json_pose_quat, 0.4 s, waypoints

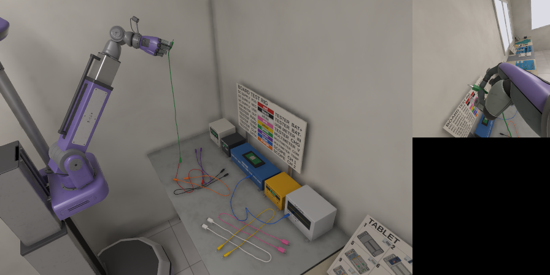R 630 -10 780, 87 1 -49, 6 -100 7, 0, tips 18 38 103, 21 58 105, 7 33 70, -8 29 64, -17 31 56. Base. Camera 171 -1118 1098, 37 73 -57, 84 -52 -12
{"arm": {"position": [0.630, -0.010, 0.780], "rotation": [0.017, 0.862, 0.043, 0.504], "gripper": 0.000, "thumb": [0.018, 0.038, 0.103], "index": [0.021, 0.058, 0.105], "middle": [0.007, 0.033, 0.070], "ring": [-0.008, 0.029, 0.064], "little": [-0.017, 0.031, 0.056]}, "base": [0.000, 0.000, 0.000]}

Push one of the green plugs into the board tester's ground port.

{"arm": {"thumb": [0.020, 0.047, 0.097], "index": [0.021, 0.049, 0.099], "ring": [-0.009, 0.029, 0.063], "little": [-0.016, 0.031, 0.057]}}
